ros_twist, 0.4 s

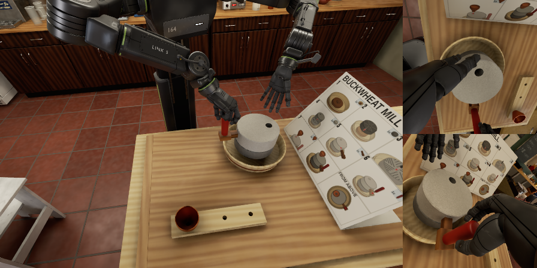R 499 -45 193, 3 0 -100, 76 64 2, 34, tips 13 16 105, 20 62 105, 5 63 105, -8 34 54, -18 33 49. L 527 125 228, 41 -87 -28, 12 -25 96, 40, tips 58 -74 73, 29 -122 79, 5 -131 83, -19 -123 80, -41 -103 70. Base. Camera 894 -334 633, -62 31 -73, 47 88 -2

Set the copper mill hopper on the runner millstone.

right_twist: {linear: {x: 0.026, y: -0.035, z: 0.064}, angular: {x: 0.00, y: 0.00, z: -0.11}}
right_gripper: {position: 0.052}
right_thumb: {thumb_x: 0.000, thumb_y: -0.027, thumb_z: 0.000}
right_index: {index_x: 0.000, index_y: 0.031, index_z: 0.000}
right_middle: {middle_x: 0.000, middle_y: 0.026, middle_z: 0.000}
right_ring: {ring_x: 0.000, ring_y: 0.000, ring_z: 0.000}
right_little: {little_x: 0.000, little_y: 0.000, little_z: 0.000}
left_twist: {linear: {x: 0.000, y: 0.000, z: 0.000}, angular: {x: 0.00, y: 0.00, z: 0.00}}
left_gripper: {position: 0.040}
left_thumb: {thumb_x: 0.000, thumb_y: 0.000, thumb_z: 0.000}
left_index: {index_x: 0.000, index_y: 0.000, index_z: 0.000}
left_middle: {middle_x: 0.000, middle_y: 0.000, middle_z: 0.000}
left_ring: {ring_x: 0.000, ring_y: 0.000, ring_z: 0.000}
left_little: {little_x: 0.000, little_y: 0.000, little_z: 0.000}
cmd_vel: {linear: {x: 0.000, y: 0.000}, angular: {z: 0.000}}
